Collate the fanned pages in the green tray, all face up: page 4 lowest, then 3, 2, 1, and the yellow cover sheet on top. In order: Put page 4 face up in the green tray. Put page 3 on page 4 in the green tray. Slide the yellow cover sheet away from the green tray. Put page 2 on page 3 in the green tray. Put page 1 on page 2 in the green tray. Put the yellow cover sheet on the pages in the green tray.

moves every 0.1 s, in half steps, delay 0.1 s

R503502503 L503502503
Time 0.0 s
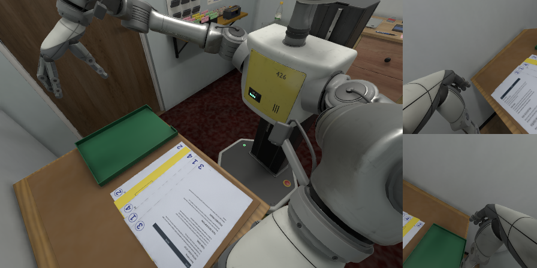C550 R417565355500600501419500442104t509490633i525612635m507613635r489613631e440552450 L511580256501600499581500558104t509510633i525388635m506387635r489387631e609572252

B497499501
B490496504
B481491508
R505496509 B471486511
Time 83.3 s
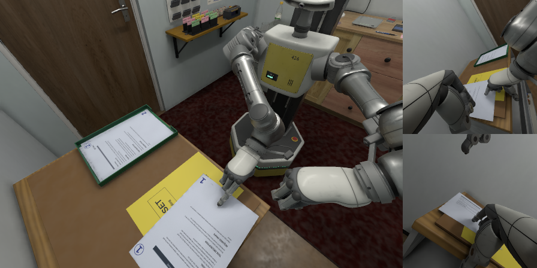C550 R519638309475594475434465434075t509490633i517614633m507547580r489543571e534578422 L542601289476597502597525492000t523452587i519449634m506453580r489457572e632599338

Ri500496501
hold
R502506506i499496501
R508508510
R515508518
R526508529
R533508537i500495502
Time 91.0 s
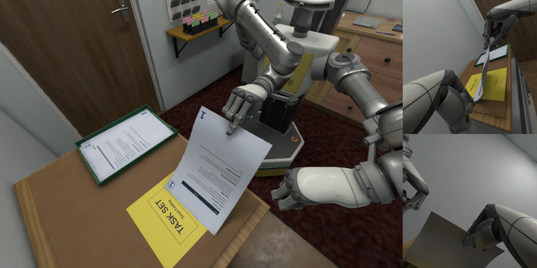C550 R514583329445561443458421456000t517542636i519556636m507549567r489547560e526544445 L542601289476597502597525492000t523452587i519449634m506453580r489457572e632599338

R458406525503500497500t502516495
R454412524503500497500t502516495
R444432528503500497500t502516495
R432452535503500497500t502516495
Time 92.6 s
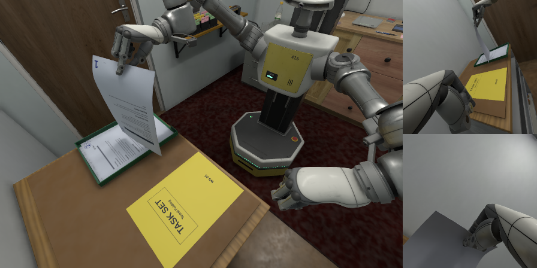C550 R440560362446567450451426454000t517542636i518556636m507549567r489547560e491545486 L541601289476597502597524492000t523452587i519449634m506453580r489457572e632599338

R431502533t502516495e486514508
R455500523500502500500t502516495e489514504
R476502516t502516495
Rt502516495
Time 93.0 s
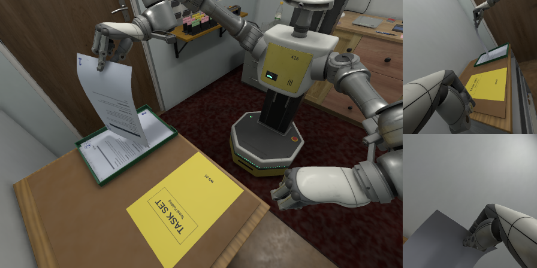C550 R429560367446568451449427454000t517542636i518556636m507549567r489547560e489546489 L541601289476597502597524492000t523452587i519449634m506453580r489457572e632599338

Rt502516495
Rt502516495
Rt502516495
Rt502516495
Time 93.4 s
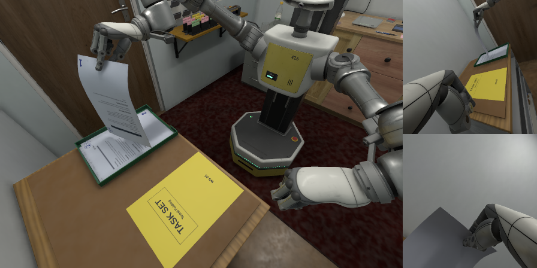C550 R428560367446568451449427454000t517542636i518556636m507549567r489547560e489547489 L541601289476597502597524492000t523452587i519449634m506453580r489457572e632599338

Rt502516495
Rt502516495
R503502503t502516495
Rt502516495
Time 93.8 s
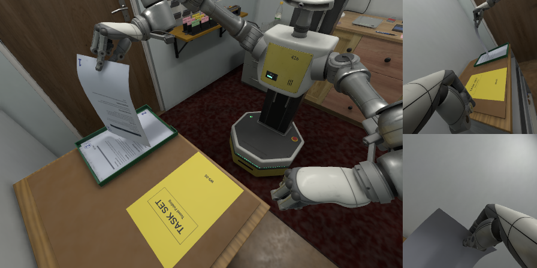C550 R429560367446568451449427454000t517542636i518556636m507549567r489547560e489547489 L541601289476597502597524492000t523452587i519449634m506453580r489457572e632599338

Rt502516495
Rt502516495
Rt502516495
Rt502516495
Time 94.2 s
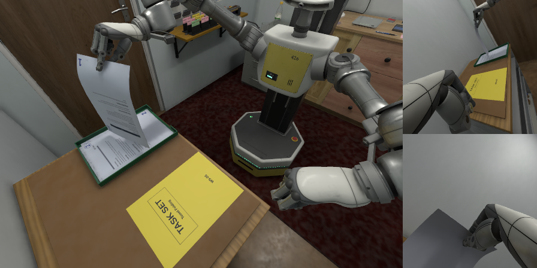C550 R429561367446568451449427454000t517542636i518556636m507549567r489547560e489547489 L541601289476597502597524492000t523452587i519449634m506453580r489457572e632599338

Rt502516495
Rt502516495
R503502503t502516495
R507510508499500503500t502516495
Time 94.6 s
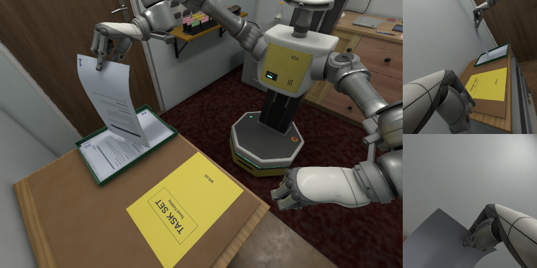C550 R429561367446568451449427454000t517542636i518556636m507549567r489547560e489547489 L541601289476597502597524492000t523452587i519449634m506453580r489457572e632599338

R515522516497500503500t502516495
R530534529495500504500t502516495
R544542543495500504500t502516495
R557542555497500503500t502516495
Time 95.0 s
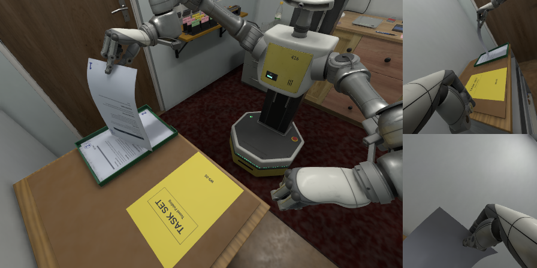C550 R435567372444565449452424457000t517542636i518556636m507549567r489547560e487547497 L541601289476597502597524492000t523452587i519449634m506453580r489457572e632599338

R567540562t502516495
R570542565t502516495
R570548565t502516495e499500548
R567556562t502516495e499502541
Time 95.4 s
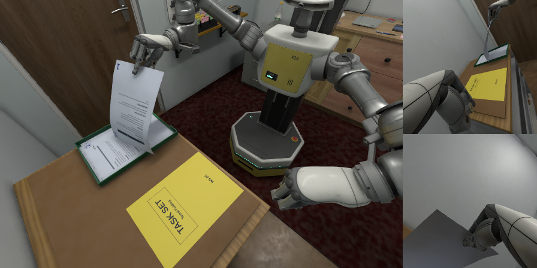C550 R449576386443564448453423457000t517542636i518556636m507549567r489547560e486547510 L541601289476597502597524492000t523452587i519449634m506453580r489457572e632599338

R561562558t502516495e495506532
R554570552t502516495e493510522
R549578545504500499500t502516495
R536584533505500496500t502516495
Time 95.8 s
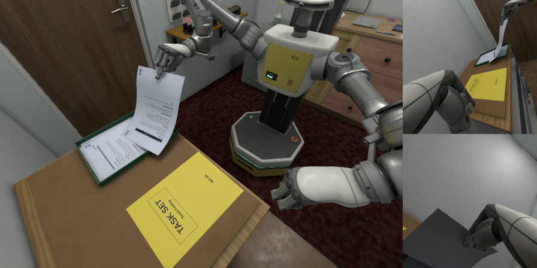C550 R461590397443564448453423457000t517542636i518556636m507549567r489547560e484550516 L541601289476597502597524492000t523452587i519449634m506453580r489457572e632600338

R520586520508502493500t502516495
R497584499509502490500t502516495
R478578481511500489500t502516495
R461566466512500487500t502516495e492514456
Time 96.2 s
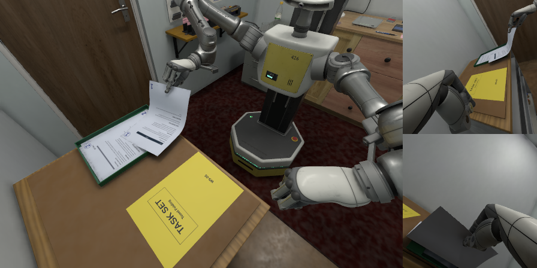C550 R463606398447569452448428454000t517542636i518556636m507549567r489547560e481554513 L541601289476597502597524492000t523452587i519449634m506453580r489457572e632599338

R451552457512500487500t502516495e495510453
R450538453512500487500t502516495e497510452
R451530455510500488500t502516495e497510454
R455524460509500490500t502516495e499510458
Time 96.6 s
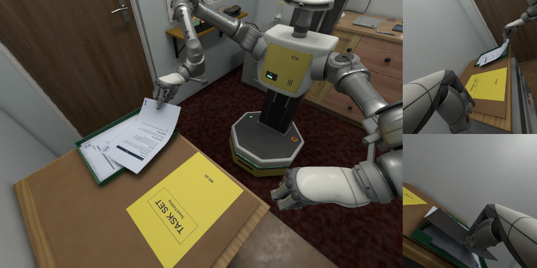C550 R452617388454579459442438447000t517542636i518556636m507549567r489547560e480557503 L541601289476597502597524492000t523452587i519449634m506453580r489457572e632600338

R459522466507498491500t502516495e500508461
R471514475506498493500t502516495e501506470
R484506485503500497500t502516495
R493504494501500497500t502516495
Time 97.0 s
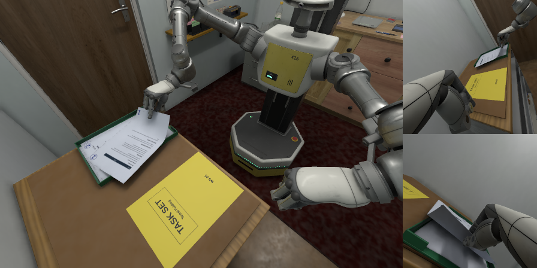C550 R444622381459584463438445444000t517542636i518557636m507549567r489547560e480559495 L541601289476597502597524492000t523452587i519449634m506453580r489457572e632600338

Rt502516495
Rt502516495
Rt502516495
Rt502516495
R501500502500506500500t502516495
R501500502500512500500t502516495
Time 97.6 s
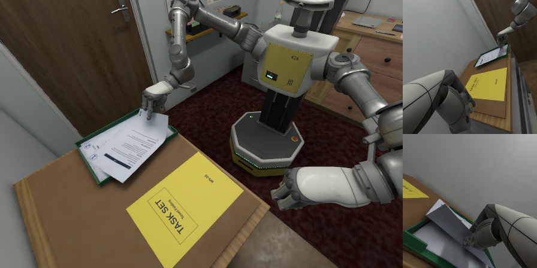C550 R444622381460584463438446443000t517542636i518557636m507549567r489547560e480559495 L541601289476597502597524492000t523452587i519449634m506453580r489457572e632599338

R503502501500514500500t502516495
R502502499500516500500t502516495
R502500499500516500500t502516495
R503500501501514502500t502516495
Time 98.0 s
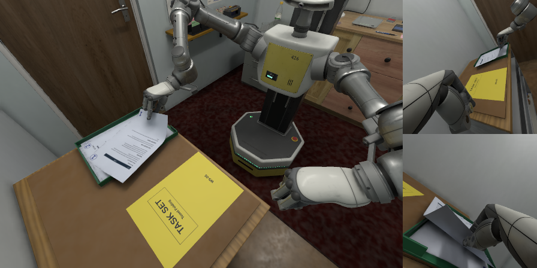C550 R444622381457584468432446450000t517542636i518557636m507549567r489547560e481558491 L541601289476597502597524492000t523452587i519449634m506453580r489457572e632599338

Rt502516495
Rt502516495
Rt502516495
Rt502516495
Rt502516495
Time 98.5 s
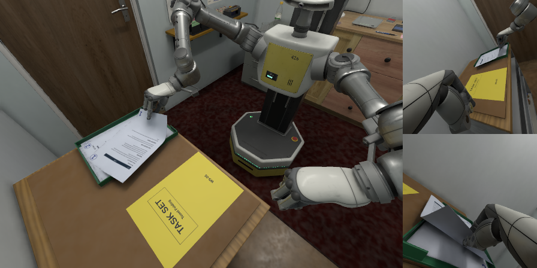C550 R444622381454584471430446454000t517543636i518557636m507549567r489547560e482558488 L541601289476597502597524492000t523452587i519449634m506453580r489457572e632599338

Rt502516495
Rt502516495
R498500501t502516495
Rt502516495
Rt502516495
Rt502516495
Rt502516495
R501502502500504500500t502516495
R503502501500508500500t502516494
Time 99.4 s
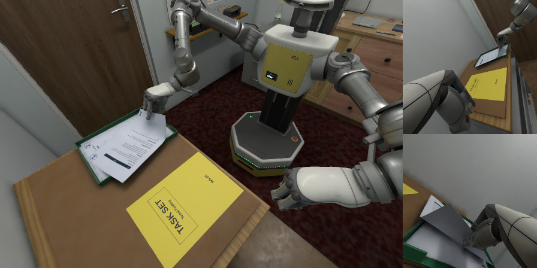C550 R444622381454584471430446454000t517543636i518557636m507549567r489547560e482558487 L541601289476597502597524492000t523452587i519449634m506453580r489457572e632599338

R503500501498512501500t502516494
R502500499498516501500t502516495
R500502500500518500500t502516495
R503502501500514500500t502516495
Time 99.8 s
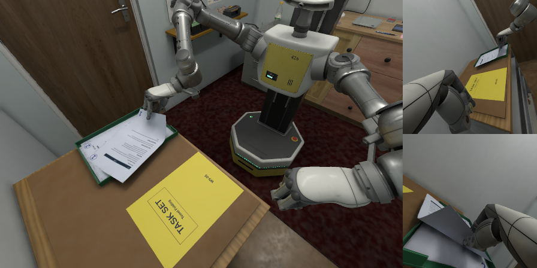C550 R444622381452584474426445461000t517542636i518557636m507549567r489547560e483558484 L541601289476597502597524492000t523452587i519449634m506453580r489457572e632599338

R503500501500510500500t502516495
R501500502t502516495
Rt502516495
Rt502516495
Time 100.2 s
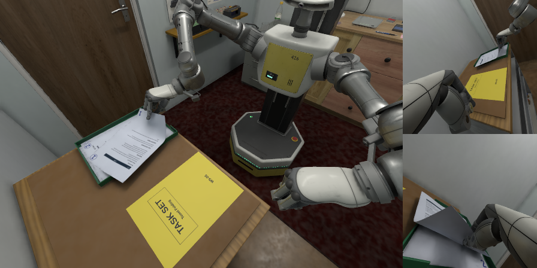C550 R444622381450584478423446467000t517543636i518557636m507549567r489547560e484558481 L541601289476597502597524492000t523452587i519449634m506453580r489457572e632599338

Rt502516495
Rt502516495
Rt502516495
R501500502500504500500t502516495
R501500502500508500500t502516495
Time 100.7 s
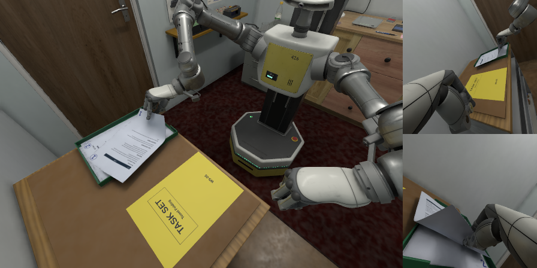C550 R444622381450584478423446467000t517543636i518557636m507549567r489547560e484558481 L541601289476597502597524492000t523452587i519449634m506453580r489457572e632599338

R501500502500512500500t502516494
R500502500500516500500t502516494
R502502499500516500500t502515495
R503502501500514500500t502516495
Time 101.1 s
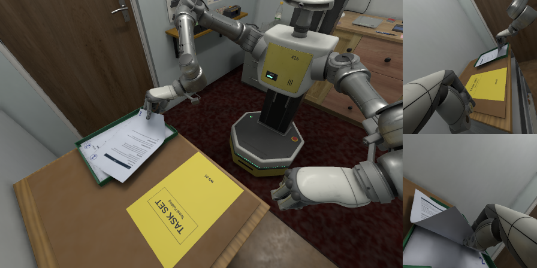C550 R444622381448584484420446476000t517542635i518557636m507549567r489547560e486558475 L541601289476597502597524492000t523452587i519449634m506453580r489457572e632599338

R501500502501510502500t502516495
Rt502516495
R501502502500502500500t502516495
Rt502516495
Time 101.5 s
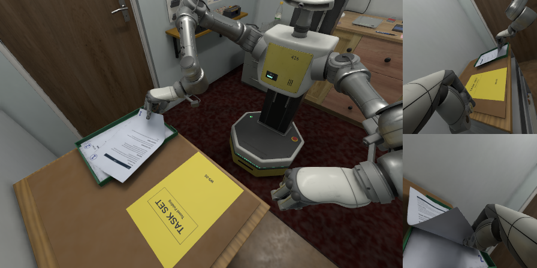C550 R444622381447584487419445479000t517543636i518557636m507549567r489547560e487559473 L541601289476597502597524492000t523452587i519449634m506453580r489457572e632599338

Rt502516495
Rt502515495
R501500502500502500500t502515495
R501500502500508500500t502515495
R501500502500514500500t502515495
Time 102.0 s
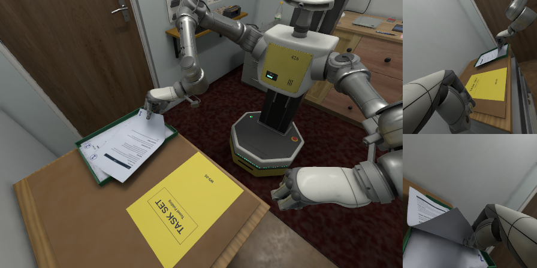C550 R444622381447584488418446481000t517543636i518557636m507549567r489547560e487559473 L541601289476597502597524492000t523452587i519449634m506453580r489457572e632599338

R500502500500516500500t502515495
R500502500500516500500t502515495
R501502502500514500500t502515495
R501500502500510500500t502515495
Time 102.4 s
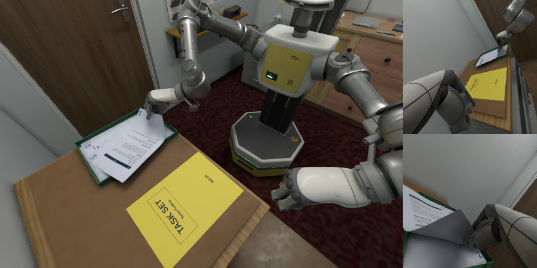C550 R444622381446584495416446491000t517543636i518557636m507549567r489547560e490560467 L541601289476597502597524492000t523452587i519449634m506453580r489457572e632599338

Rt502515495
Rt502515495
Rt502515495
Rt502515495
Rt502515495
Rt502515495
R498502505t502515495
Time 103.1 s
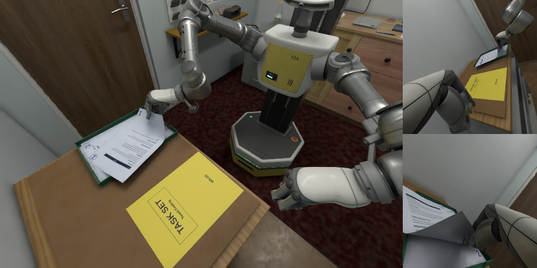C550 R444622380446584496416446493000t517543636i518557636m507549567r489547560e490560466 L542601289476597502597524492000t523452587i519449634m506453580r489457572e632599338

Rt502515495
R499500503t502515495
Rt502515495
Rt502515495
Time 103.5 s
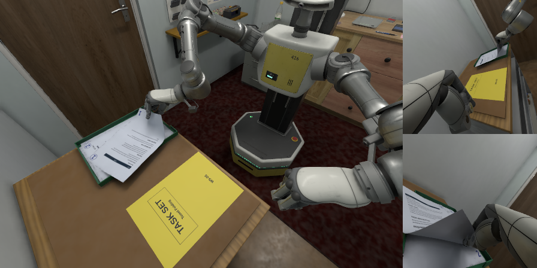C550 R444622381446584496416446493000t517543636i518557636m507549567r489547560e490560466 L542601289476597502597524492000t523452587i519449634m506453580r489457572e632599338

Rt502515495
Rt502515495
R501500504498496501500t502515495
R501500504499490503500t502515495
R500498506497482503500t502515495
R501496508496476506500t502515495
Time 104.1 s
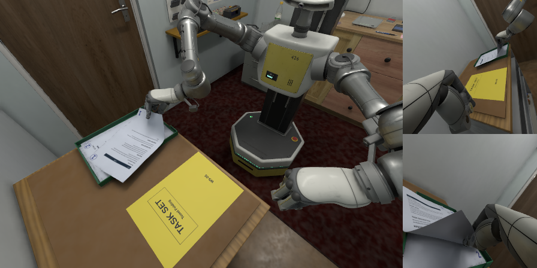C550 R444622381445584493417445490000t517543636i518557636m507549567r489547560e489560468 L542601289476597502597524492000t523452587i519449634m506453580r489457572e632599338

R501494508496470506500t502515495
R501494508496466506500t502516495
R501494508496464506500t502516495
R501494508496464506500t502516495
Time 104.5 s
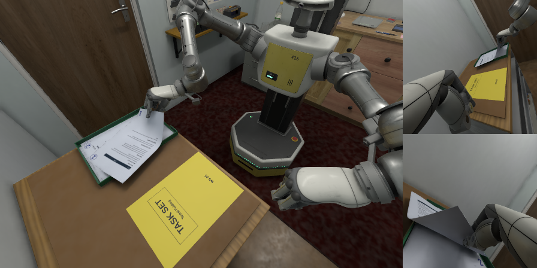C550 R444620381445581479424441474000t517543636i518556636m507549567r489547560e486557478 L542601289476597502597525492000t523452587i519449634m506453580r489457572e632599338

R501494508496464506500t502516495e484498553
R501494508496464506500t502516495e485500555
R499492509494464507500t502516494e485506555
R498494507494464507500t502516494e484512553
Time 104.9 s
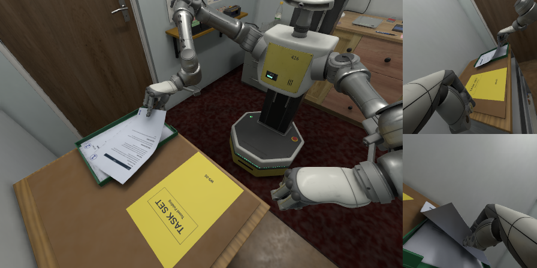C550 R444618382450577460438436454000t517542636i518556636m507549567r489547560e481557494 L541601289476597502597524492000t523452587i519449634m506453580r489457572e632600338

R498494507496464506500t502517494
R498490507496466506500t502517494
R499476503494472507500t502517494
R497462499493478505500t502517494
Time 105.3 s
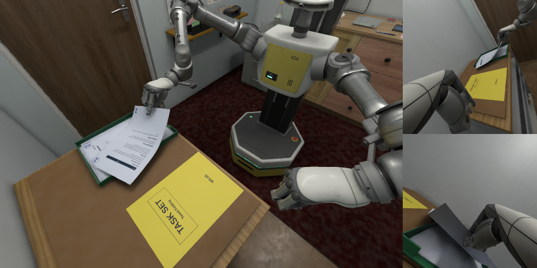C550 R444616382457574448453432443000t517541636i518555636m507549567r489547560e479559502 L541601289476597502597524492000t523452587i519449634m506453580r489457572e632600338

R493440492491488505500t502518494
R491420486491496505500t502518494i502487495
R489408483491502505500t502518494e523462487
R488404479493506505500t502518494
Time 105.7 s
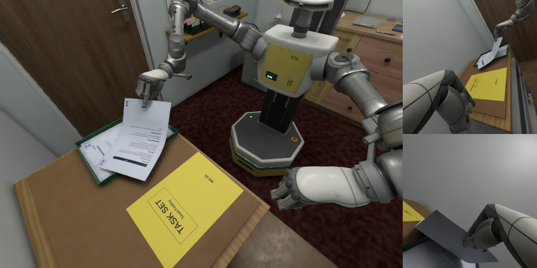C550 R442601379459568439462427443000t517541636i518555636m507549567r489547560e481555506 L541601289476597502597524492000t523452587i519449634m506453580r489457572e632600338

R482402475495508504500t502518495
R479406472498510501500t502518495
R474408471500514500500t502517495
R472408472500516500500t502517494
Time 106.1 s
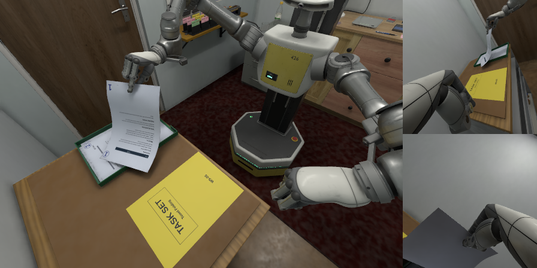C550 R438583374455566440460425447000t517542636i518556636m507549567r489547560e486547502 L541601289476597502597524492000t523452587i519449634m506453580r489457572e632600338

R468416473502518499500t502517494e540466438
R468430478502520499500t502517494e528484440
R473450485501518497500t502517495e512502453
R482470492501512497500t502517495e499514468
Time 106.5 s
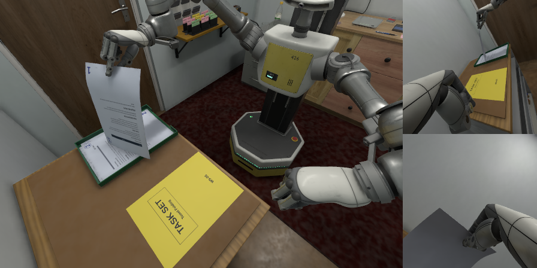C550 R431564368448567447453426452000t517542636i518556636m507549567r489547560e495539490 L542601289476597502597524492000t523452587i519449634m506453580r489457572e632600338

R490488497500506500500t502517495e493512481
Rt502517494e496508489
Rt502517494
Rt502517494
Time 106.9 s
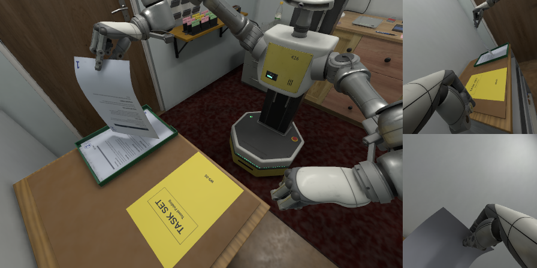C550 R428560367446568451449427454000t517542636i518556636m507549567r489547560e495541487 L541601289476597502597524492000t523452587i519449634m506453580r489457572e632599338

Rt502517494
Rt502517494
Rt502517494
R502504506t502517495
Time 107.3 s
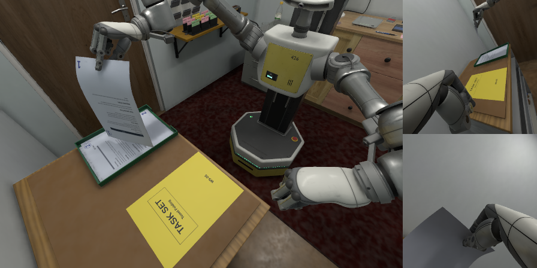C550 R428560367446568451450427454000t517542636i518556636m507549567r489547560e495541487 L541601289476597502597524492000t523452587i519449634m506453580r489457572e632600338

Rt502517495
Rt502517495
Rt502517494
Rt502517494
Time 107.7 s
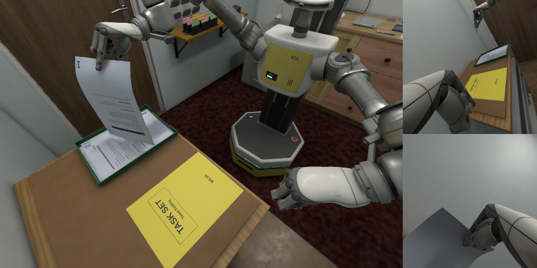C550 R428560367446568451450427454000t517542636i518556636m507549567r489547560e495541487 L541601289476597502597524492000t523452587i519449634m506453580r489457572e632600338

Rt502517494
Rt502517494
Rt502517494
Rt502517494
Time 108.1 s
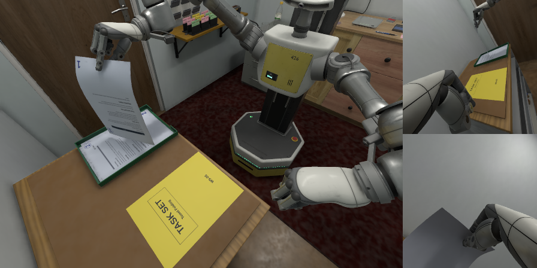C550 R428560367446568451450427454000t517542636i518556636m507549567r489547560e495541487 L541601289476597502597524492000t523452587i519449634m506453580r489457572e632600338

Rt502517495
Rt502517495
Rt502517495
Rt502517494
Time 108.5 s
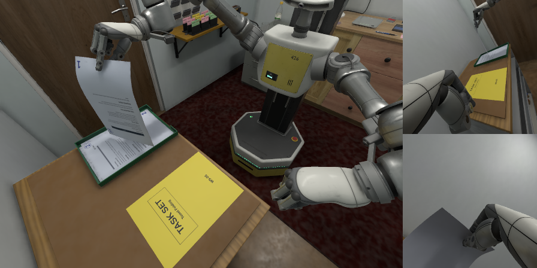C550 R428560367446568451450427454000t517542636i518556636m507549567r489547560e495541487 L541601289476597502597524492000t523452587i519449634m506453580r489457572e632600338

Rt502517494
Rt502517494
Rt502517494
Rt502517494
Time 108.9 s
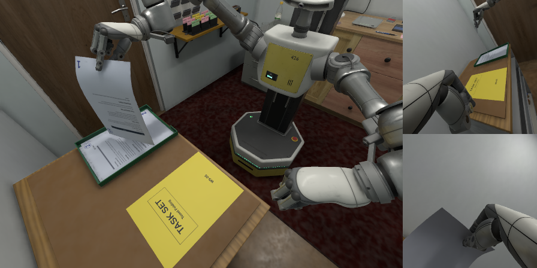C550 R428560367446568451450427454000t517542636i518556636m507549567r489547560e495541487 L541601289476597502597524492000t523452587i519449634m506453580r489457572e632600338

Rt502517494
Rt502517495
Rt502517495
Rt502517495
